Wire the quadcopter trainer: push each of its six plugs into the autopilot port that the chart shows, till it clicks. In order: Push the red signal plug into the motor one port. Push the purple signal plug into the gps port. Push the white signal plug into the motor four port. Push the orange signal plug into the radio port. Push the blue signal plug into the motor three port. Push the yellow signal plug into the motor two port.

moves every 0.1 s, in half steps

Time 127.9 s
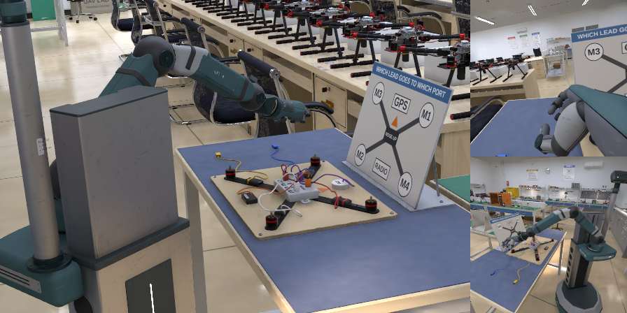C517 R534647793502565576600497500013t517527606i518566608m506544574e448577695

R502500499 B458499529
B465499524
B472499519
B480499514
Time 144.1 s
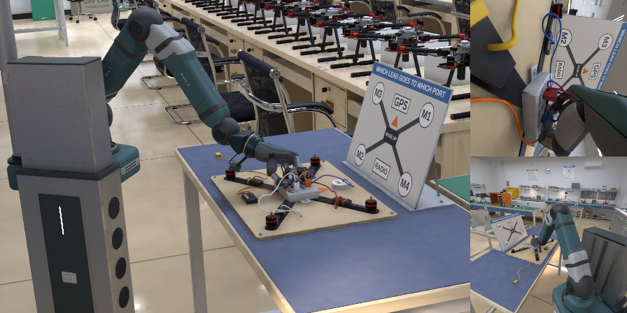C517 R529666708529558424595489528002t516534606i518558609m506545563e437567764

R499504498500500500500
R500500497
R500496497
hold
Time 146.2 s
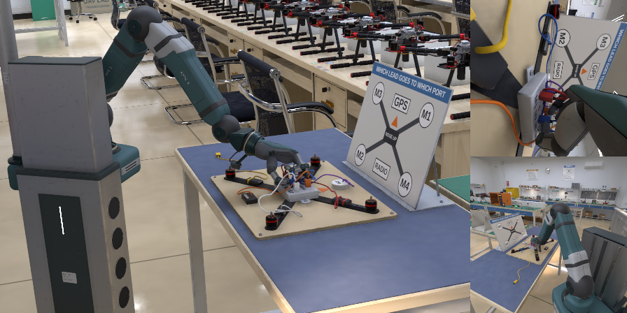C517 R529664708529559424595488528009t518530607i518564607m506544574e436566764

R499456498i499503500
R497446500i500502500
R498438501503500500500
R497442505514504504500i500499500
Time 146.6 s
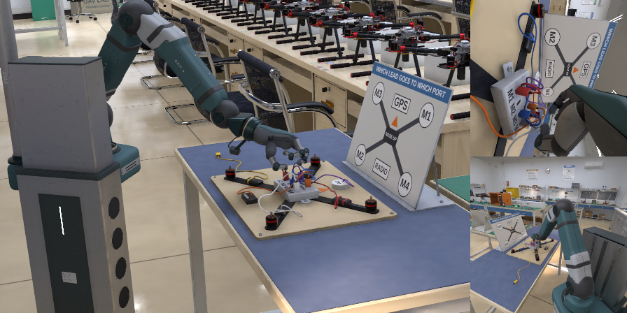C517 R529653708529559425595488528013t518527606i517567607m506543574e430561768

R490460516532510510500
R487480524546518514500
R486490527552524511500
R488494526552528508500
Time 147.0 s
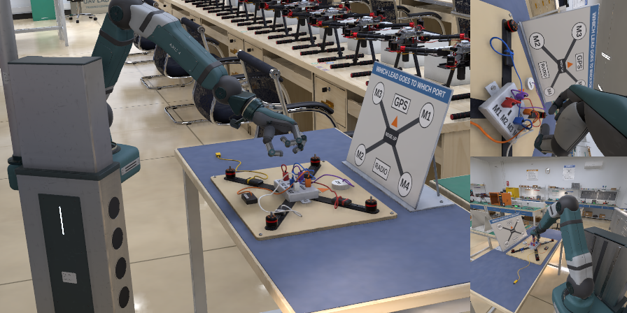C517 R526648713516581443599490512013t518527606i517566607m506543574e424557771

R487496524549532505500
R487496524547536502500
R488498523543538498500
R487498522542540493500
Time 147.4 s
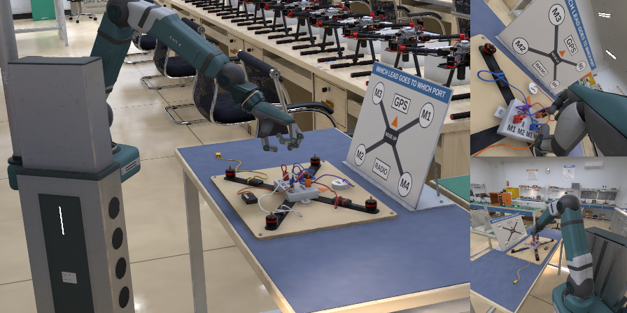C517 R522648720504596472598491483013t518527606i517566607m506543574e423557772

R487500522540542492500
R488500520538542489500
R488500520535544486500
R486500520534544481500
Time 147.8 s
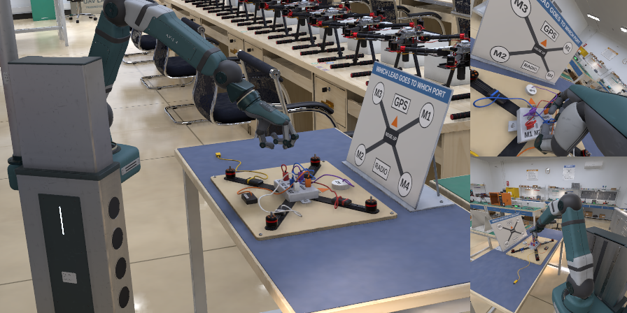C517 R520648725508600499586493450013t518527606i517566607m506543574e420555773

R487500522533544480500
R487500522532542476500
R487502522529540473500
R485502523529538470500
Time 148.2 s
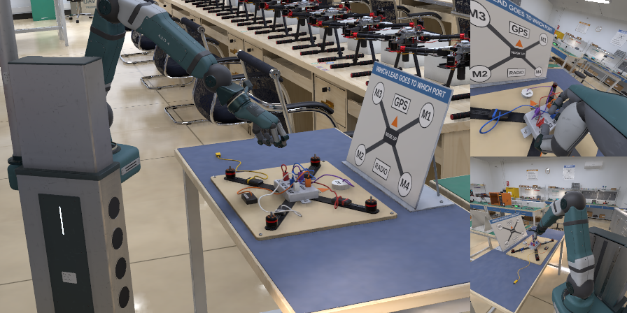C517 R518648731528594517565494424013t518527606i517566607m506543574e416553776

R485502526528536465500
R485500529527534461500
R485502529526530459500
R486502527523524459500
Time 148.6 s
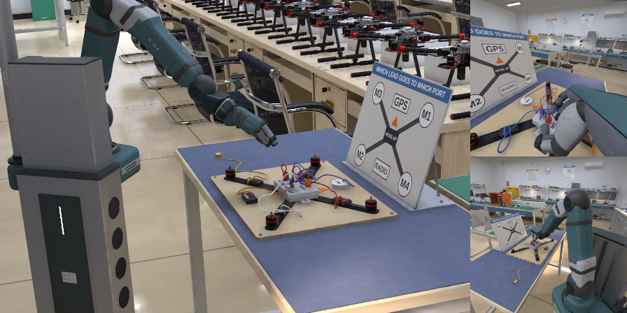C517 R516647737558578524542496409013t518527606i517566607m506543574e411552779

R488502523519518463500
R490502516512512474500
R497502508505504488500
hold
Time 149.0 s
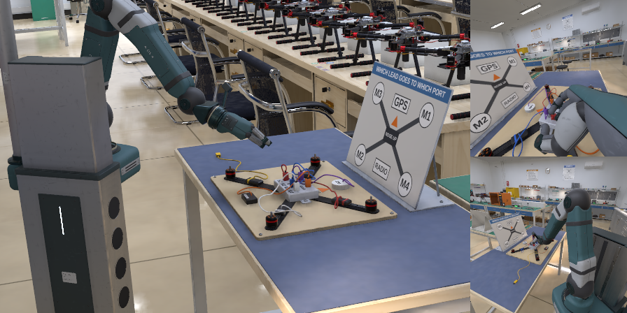C517 R514647740574562524533497406013t518527606i517566607m506543574e411552779

R501500502500500500500
hold
B499500501
B497500506
B492500514
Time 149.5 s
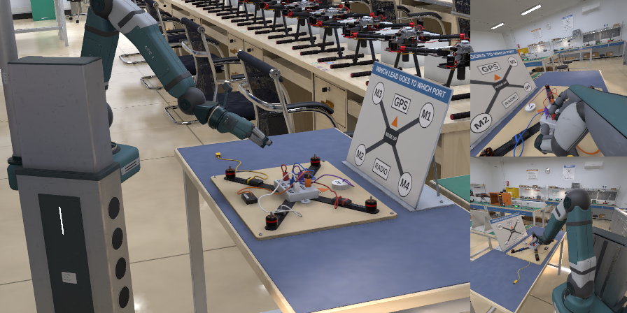C517 R515647741574562525533497406013t518527606i517566607m506543574e411552779

B487500523
B482500531
R500500500 B478499539
B474499546
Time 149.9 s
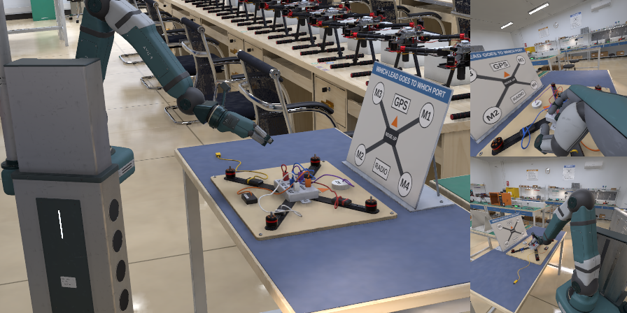C517 R515647746572562531542497409013t518527606i517566607m506543574e408552774

B471499551
R501500502 B467498558
B463498566
R500500500 B460498569
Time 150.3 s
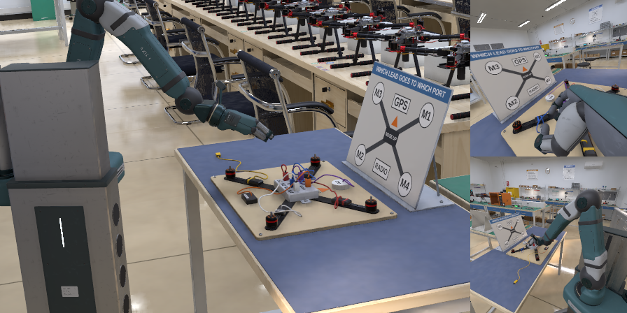C517 R514647756565562543557497418013t518527606i517566607m506543574e404552765

R500500500500500500500 B458497574
B457497579
B455497580
B454496581
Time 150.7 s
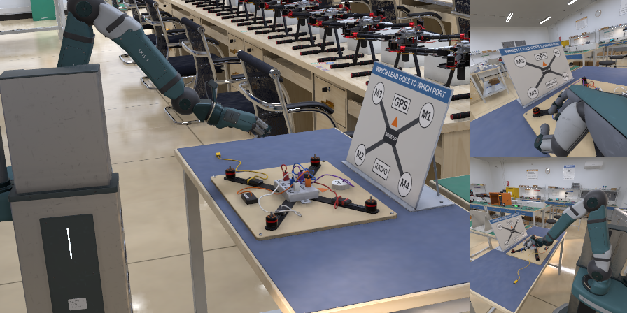C517 R510647768553562557575497433013t518527606i517566607m506543574e401552751

B454496583
B454496581
B454496579
B455496578
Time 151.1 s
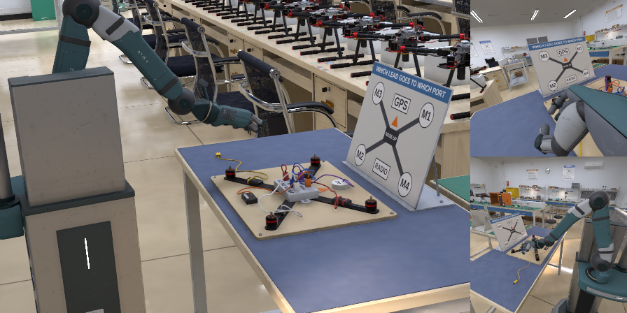C517 R503647780537562569589497454013t518527606i517566607m506543574e401552737

B457497575
B459497571
B461497569
B464497564
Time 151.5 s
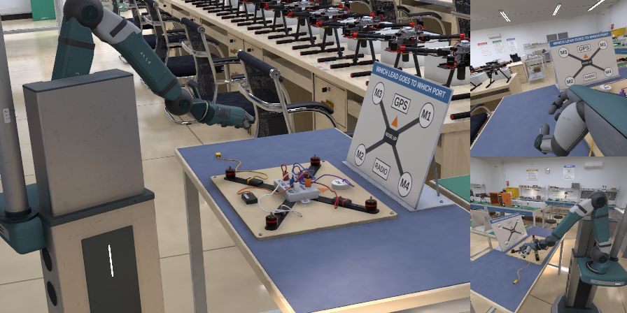C517 R494647788521562575597497475013t518527606i517566607m506543574e405552724

B468497557
B471498550
B475498542
R500500500 B479498536
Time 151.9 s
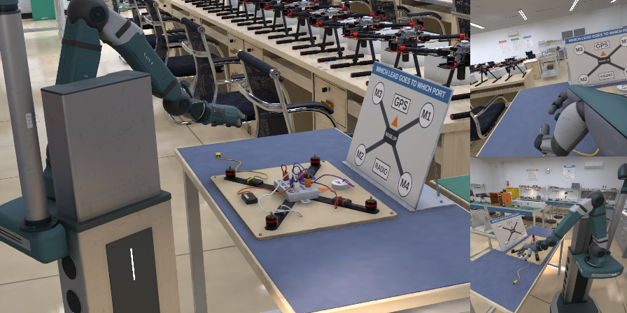C517 R487647793509562578600497491013t518527606i517566607m506543574e409552715

B484499529
R500500500 B489499520
B493499513
R500500500
